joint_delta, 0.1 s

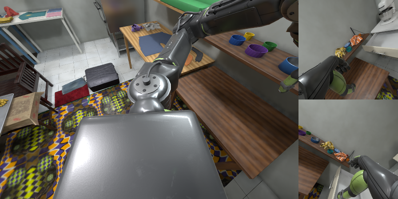R joints 104 55 -52 119 80 -83 49, 440 -161 1335, 36 23 -91, 87 28 41, 90, tips 15 -6 124, 21 99 125, 4 99 125, -13 100 122, -28 98 106. L joints 100 62 -56 131 77 -96 63, 411 212 1244, 22 -6 -97, -97 5 -22, 45, tips 15 -16 124, 21 -77 126, 4 -77 126, -13 -77 122, -28 -79 109. Torso joints 469. Base. Head 86 55. Camera 28 72 1427, 4 57 -82, 100 -7 0

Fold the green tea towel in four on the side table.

R500500500500500500500501t501499500m500500500r500499500l500501500 L465581507502508519451501t499500500i501499500m500501500r500500500l500500500 B500500500 E499500
